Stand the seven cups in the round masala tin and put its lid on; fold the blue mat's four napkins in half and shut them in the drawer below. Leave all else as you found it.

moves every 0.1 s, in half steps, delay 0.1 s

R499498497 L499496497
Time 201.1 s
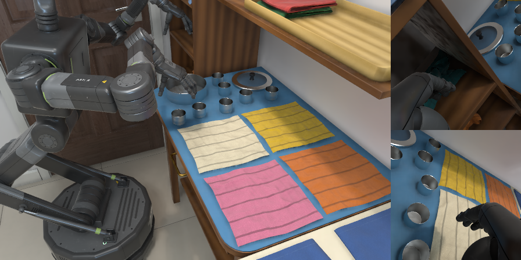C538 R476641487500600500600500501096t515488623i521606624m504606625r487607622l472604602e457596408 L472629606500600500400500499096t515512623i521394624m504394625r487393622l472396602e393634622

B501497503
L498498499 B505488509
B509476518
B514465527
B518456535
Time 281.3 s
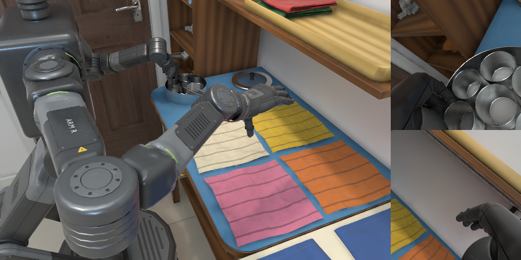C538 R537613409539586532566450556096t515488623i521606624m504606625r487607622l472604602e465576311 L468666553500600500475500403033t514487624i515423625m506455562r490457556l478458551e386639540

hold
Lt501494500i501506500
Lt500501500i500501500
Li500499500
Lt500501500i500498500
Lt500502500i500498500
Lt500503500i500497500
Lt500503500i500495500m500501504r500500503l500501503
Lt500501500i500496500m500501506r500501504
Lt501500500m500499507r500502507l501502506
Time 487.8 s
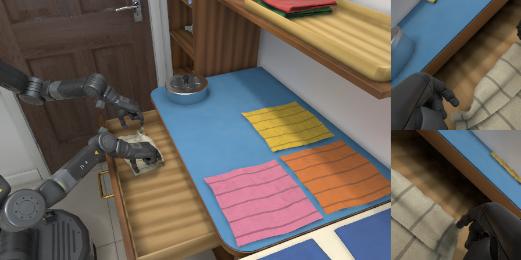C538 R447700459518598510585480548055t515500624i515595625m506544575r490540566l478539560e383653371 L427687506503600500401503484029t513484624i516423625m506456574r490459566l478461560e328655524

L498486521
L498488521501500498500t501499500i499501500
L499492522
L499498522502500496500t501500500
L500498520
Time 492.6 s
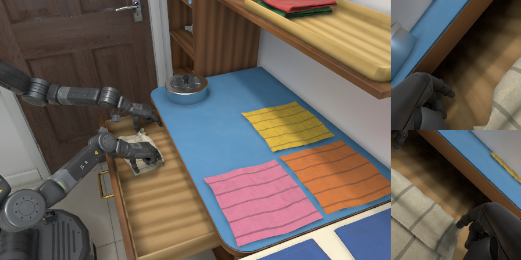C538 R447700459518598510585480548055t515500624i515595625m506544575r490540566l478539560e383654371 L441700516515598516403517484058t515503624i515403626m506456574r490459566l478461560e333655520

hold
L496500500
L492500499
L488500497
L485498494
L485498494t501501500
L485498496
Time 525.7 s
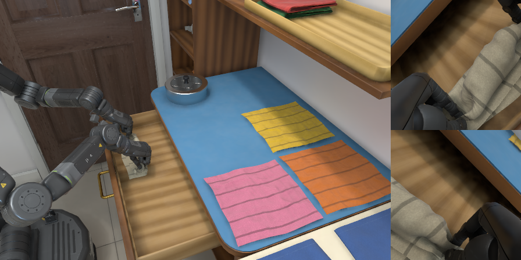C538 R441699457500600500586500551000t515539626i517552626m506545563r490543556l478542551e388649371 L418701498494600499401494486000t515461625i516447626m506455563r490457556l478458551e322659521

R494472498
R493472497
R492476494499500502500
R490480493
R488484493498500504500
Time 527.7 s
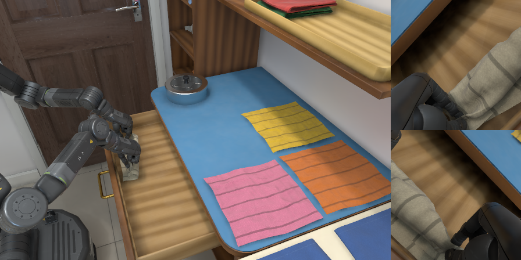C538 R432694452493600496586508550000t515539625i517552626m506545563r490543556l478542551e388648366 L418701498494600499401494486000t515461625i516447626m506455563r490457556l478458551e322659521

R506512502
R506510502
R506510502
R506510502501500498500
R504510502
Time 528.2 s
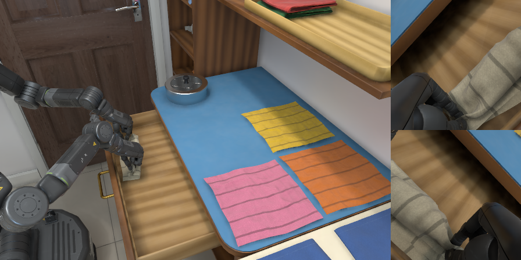C538 R434697453493600496586508551000t515539625i517552626m506545563r490543556l478542551e388649368 L418701498494600499401494486000t515461625i516447626m506455563r490457556l478458551e322659521

R504510502502500496500
R502510501
R502510501502500496500
R502508501
R500506500501500498500
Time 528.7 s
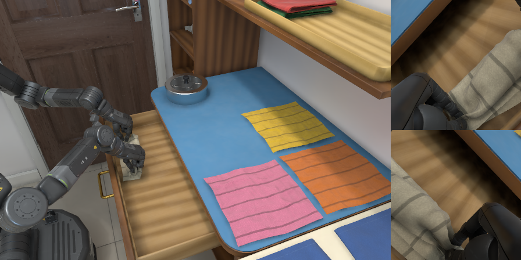C538 R435700453495600497586505551000t515539625i517552626m506545563r490543556l478542551e387650368 L418701498494600499401494486000t515461625i516447626m506455563r490457556l478458551e322659521

R500502500
hold
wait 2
R498500499501500498500 L498500499499500497500
R498502499502500496500 L498502499501500494500
R498506499502500494500 L498504499501500492500
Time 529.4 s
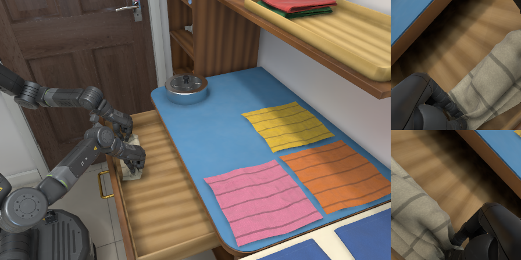C538 R435701453497600498586504551000t515539625i517552626m506545563r490543556l478542551e386650368 L418701498495600499401495486000t515461625i516447626m506455563r490457556l478458551e321659521

R501508498504500495500 L500504500501500492500
R504506500504500495500 L501506503501500494500
R508502501 L503504503500498496500
R512502503502500496500 L507504505502498496500
R515502504 L509504504
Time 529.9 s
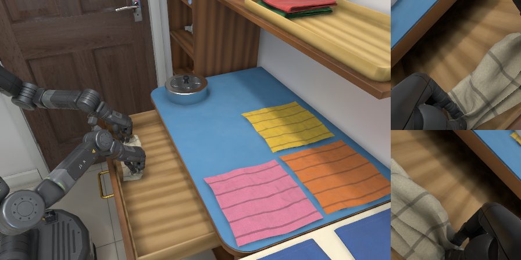C538 R437702454500600500586499551000t515539625i517552626m506545563r490543556l478542551e386651368 L418702498501600500401501485000t515461625i516447626m506455563r490457556l478458551e320660521

R517502505501500498500 L511502505501500498500
R517502507501500498500 L511502505501500498500
R515502506502500496500 L509502504501500498500
R515502504 L509502504501500498500
R518502503502500496500 L511502505500500496500
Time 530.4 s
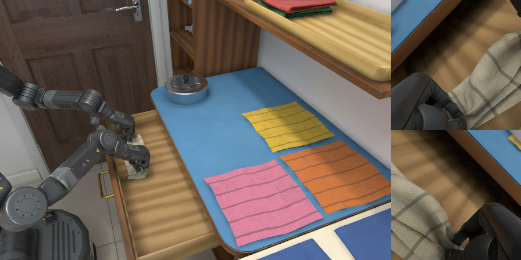C538 R441702455503600502586497551000t515539626i517552626m506545563r490543556l478542551e387650370 L421702499503600500401503485000t515461625i516447626m506455563r490457556l478458551e321660521

R517502505 L511502505
R514502504501500498500 L507502505501500498500
R507502503 L505502504
R504502502
L502502501
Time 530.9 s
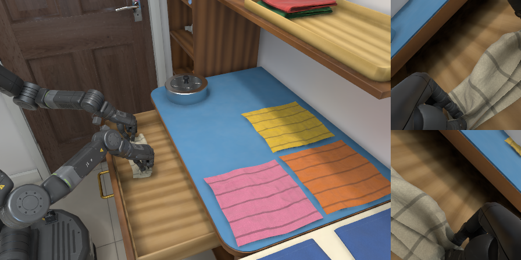C538 R444702456504600503586495551000t515539626i517552626m506545563r490543556l478542551e388650371 L424702500506600501401506485000t515461625i516447626m506455563r490457556l478458551e322659521

hold
hold
R500502500
R502502501t500507497i500495498m500499502r500499502l500499501 L502502501t500494498i501505498m500500502r500501502l500501501
R504502502t500497499i499506500m500500506r500499504l501499503 L504502502t500504499i500495499m500501506r500502506l501502505
R506502501t500489499i498513500m500499510r500496507l501498507 L506502502t500511499i499488499m500503509r500503507l500501506
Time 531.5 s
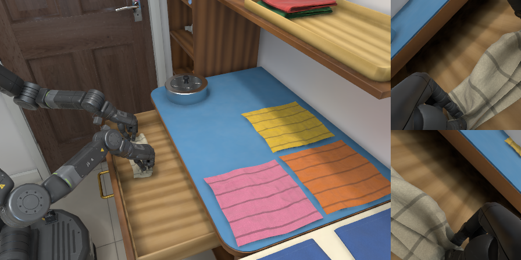C538 R445702457504600503586495551000t515538625i517553626m506544565r490542558l478541552e388650372 L424702500506600501401506485000t515461624i516446626m506456565r490458558l478459552e322659520

R506502501t500488499i498514499r500498508l501499505 L506502502t500513500i499487499m500501505r500501507l501502507
R504500502t500488500i499510500l500499502 L504500502t499512500m500500502
R502498501t499490500m500500502l500500502 L502498501t499511501m500500502r500499503
R502494501t499492500 L502494501i500499501m500500502r500500502
R502488501t499494500r500500501 L502488501t499507501m500500502
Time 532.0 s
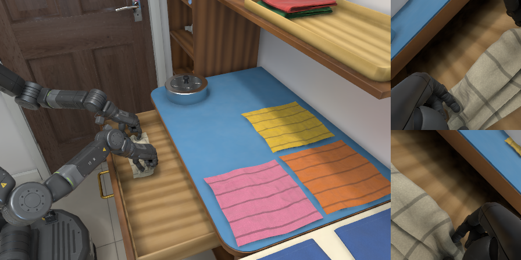C538 R446702457504600502586495551015t515525624i515566626m506544574r490540566l478540558e388650372 L426702501505600501401505485015t515475624i515433625m507457572r490459565l479461559e324659520

R502482501l500500501 L502482501t500496500i500501500m500499502
R500476500t500503500i500496499 L498476499t501488498i501506498m500499499r500500498l500499498
R496470498t501510499i501492498m500500497r500500497l501500499 L494472498t501486498i501507498m500500497r500500497l501500497
R494468498t501511499i501491498l501500497 L494470498t499501500i499499500m500500501r500500501l500500501
R494470498t500501501i499503501m500500501r500500501l500500501e510490491 L494470499t499506501r500500502l500500502e503492512
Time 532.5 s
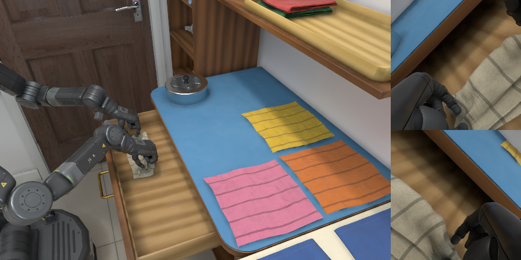C538 R446696457504600503586495551007t516530623i516560624m506544572r490540564l479540558e389648371 L425696501505600501401506485004t516466623i516438624m507457571r490460564l479461557e324658521

R494476498m500500502r500500502 L494474498l500500502
R496480498l500500502 L494480498
R496488498m500500501
hold
hold
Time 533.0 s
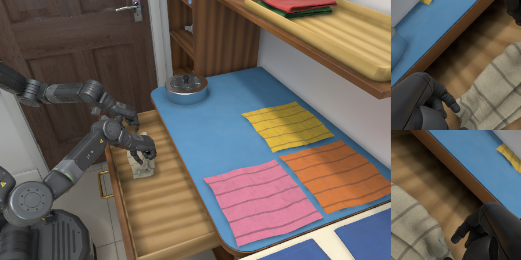C538 R446692457504600503586495551013t515527625i515566626m506544574r490540566l479540559e391647370 L425692500505600501401505485013t515473624i515434625m507457574r490460566l479461559e324657523

hold
R494500498502500496500t500506500i501494500 L497500501502500496500t500495500i500504500
R491502496502500494500 L496502500501500492500
R489504491505500493500t500506500i501493500 L492504499500500489500
R485506489507500490500t500502499i500497499 L490506498501500487500t500496500i500504500
R484508487507500490500t501508498i501492498m500500499r500500499 L490508498502500486500i500504500
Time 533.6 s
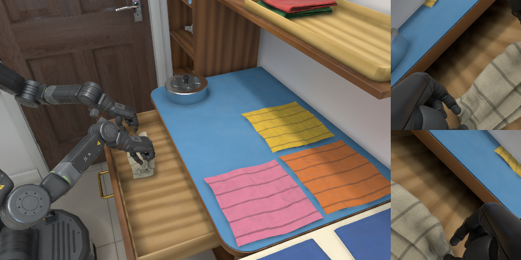C538 R444693455508600505586490551004t515533625i516559626m506544575r490540566l479540559e388649367 L424693500511599501402512485006t515468624i515437625m507457574r490460566l479461559e320659523

R484506487507500490500t500502500i500499500m500499500r499500500 L489510500504500486500t500497500i500504500
R487506490507500490500t500504499i500496499m500500499r500500499 L491512501503500488500t501496499i501504499
R487510490504500491500t500509497i501490496m500500497r500500498l500500498 L496514500t501487496i502513496m500500498r500500497l500499498
R490514493503500493500t500499501i500502501m499500500r500500501l500500501 L498516499t500499500i500502500m499500500r500500499l501500500
R494518498m500500501r500500501 L499518497501500498500t500493498i501507498m500500499r500500499l500500499
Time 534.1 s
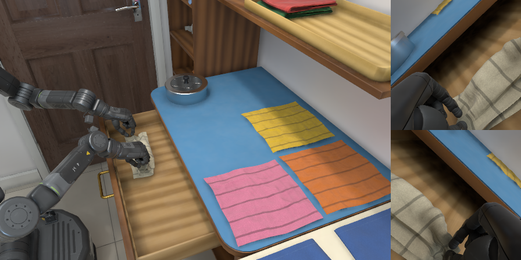C538 R441696453518598510584480550000t516540623i517551623m506544572r490540565l478540558e382652362 L423697500520598503403521485000t516460622i517447623m507456573r490460565l479461558e315661522

R498520499i499506502l500500501 L498518499t499505502i499495502m500500502r500500502l500500501
R498518499 L497514501l500500501
R498516499 L498512499r500500501
R498512499 L498508499
R500508500 L500506500
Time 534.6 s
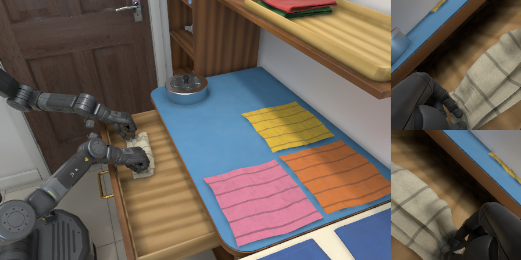C538 R440701453518598511584479550000t515536625i516558626m506544574r490540566l478540559e381654362 L423701500521598503403521485000t515464624i516443626m506457575r490460566l479461560e314662521

R500506500
L498502499t501500500
hold
Rt500499500 Lt501501500
hold
Rt500497500i500502500 Lt501504501i500497500
R502502501498500504500t499491500i499507500 L502500501498500504500t501511501i499492500
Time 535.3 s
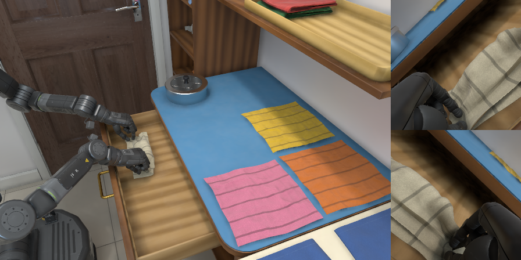C538 R440702453518598511584479550000t515536624i516558626m506544574r490540566l478540559e380654362 L422702500521598503403522485000t515463624i516442626m506456575r490460566l479461560e314662521

R504502502497500507500t499483499i499512500 L506500501499500508500t501519500i499487500
R505502504495500507500t499475499i499516500 L508502501499500508500t501527499i499483500
R505502504495500507500t500469498i500518500 L506502501499500508500t501532498i500482500
R506502502495500507500t501466497i500519499 L504502500499500508500t501535497i500482500
R504504502497500507500t501464496i500518500 L504504500499500508500t500536495i500482500
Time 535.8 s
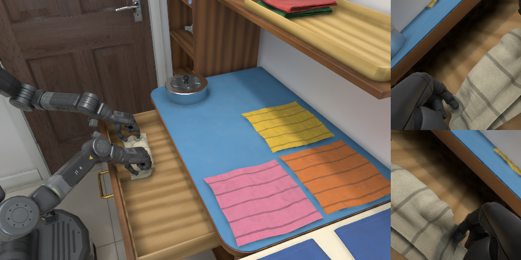C538 R442701454513599508585485550032t515514623i515577626m506544574r490540566l478540559e384652365 L424701500515599502402515485035t517489623i515421626m507456575r490460566l479461560e319661521

R504504502498500506500t501467495i500518500 L504506502t501533494i500482500
R504504500497500503500t500472493i500517499 L503504503500500504500t499526493i500485499
R504502500497500501500 L505502504t497514495
R506498502499500502500t498494498 L506498502499500502500t496505497
R505496504499500502500t498508504 L504498500t497500500i500499500
